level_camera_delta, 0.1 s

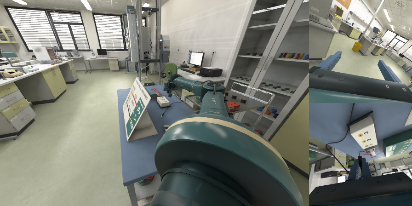R 120 341 822, -5 69 72, -100 0 -7, 10. L -490 255 -335, -91 7 41, 37 -31 87, 110. Base. Head -59 29. Camera 495, 0 49 87, 100 0 0

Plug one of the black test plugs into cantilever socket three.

R489533501497499501490 L500500500 B500500500
